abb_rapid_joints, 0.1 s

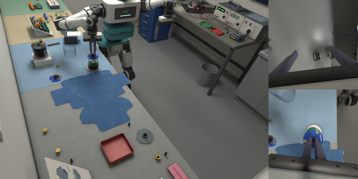R joints 67 74 -46 113 -88 112 52, 381 -388 130, 0 0 -100, 28 96 0, 12. L joints 122 29 -104 82 -63 97 -129, 490 155 235, 0 0 -100, 0 -100 0, 128. Torso joints 297. Base. Camera 1548 -826 948, -59 44 -68, 50 86 11
T_ROB_R: MoveAbsJ [66.8,74.3,-46.2,112.6,-87.6,112.1,52.3], vmax, fine, tool0;
T_ROB_R: g_MoveTo 12.3;
T_ROB_L: MoveAbsJ [122.4,29.0,-103.5,81.6,-62.7,97.0,-129.0], vmax, fine, tool0;
T_ROB_L: g_MoveTo 128.0;
Set_torso [297.1];
Set_base [0.0,0.0,0.0];

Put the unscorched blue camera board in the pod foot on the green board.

T_ROB_R: MoveAbsJ [66.2,74.7,-46.2,112.9,-87.7,111.4,52.3], vmax, fine, tool0;
T_ROB_R: g_MoveTo 0.0;
Set_base [0.1,0.0,0.0];
